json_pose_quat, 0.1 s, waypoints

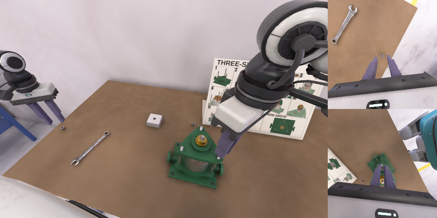R 360 -49 184, 0 0 -100, -82 57 0, 12. L 335 603 65, 0 0 -100, -63 78 0, 36. Base. Head 21 43. Camera 148 30 480, 69 26 -68, 36 -93 0
{"right": {"position": [0.360, -0.049, 0.184], "rotation": [0.002, 0.465, -0.885, 0.001], "gripper": 0.012}, "left": {"position": [0.335, 0.603, 0.065], "rotation": [0.001, 0.333, -0.943, 0.000], "gripper": 0.036}, "base": [0.000, 0.000, 0.000], "head": [0.366, 0.743]}

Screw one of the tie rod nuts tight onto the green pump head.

{"right": {"position": [0.360, -0.049, 0.183], "rotation": [0.001, 0.463, -0.886, 0.001], "gripper": 0.000}, "left": {"position": [0.335, 0.604, 0.065], "rotation": [0.000, 0.333, -0.943, 0.001]}, "head": [0.362, 0.743]}
